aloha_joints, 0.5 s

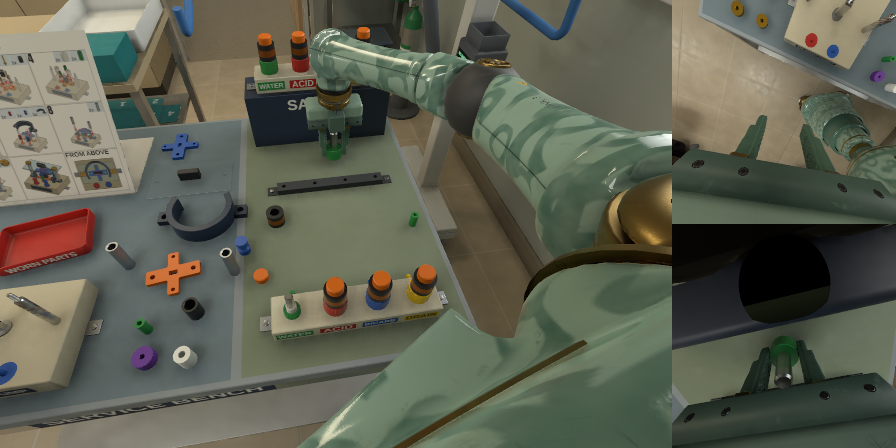R joints 77 41 -74 51 107 -99 69, 594 -414 877, 0 0 -100, -50 -87 0, 35. L joints 101 75 -79 117 145 -130 -111, 399 366 1082, 0 0 -100, -35 -94 0, 47. Torso joints 328. Base. Head -39 52. Camera 129 -47 1357, 48 -38 -79, -63 -78 0
[1.768, 1.306, -1.370, 2.036, 2.531, -2.263, -1.929, 0.43, 1.351, 0.722, -1.291, 0.889, 1.871, -1.728, 1.198, 0.32, 0.328, 0.000, 0.000, 0.000, -0.676, 0.908]

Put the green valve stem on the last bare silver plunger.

[1.768, 1.306, -1.370, 2.036, 2.530, -2.263, -1.929, 0.43, 1.400, 0.857, -1.230, 1.268, 2.005, -1.971, 0.825, 0.22, 0.328, 0.000, 0.000, 0.000, -0.675, 0.908]
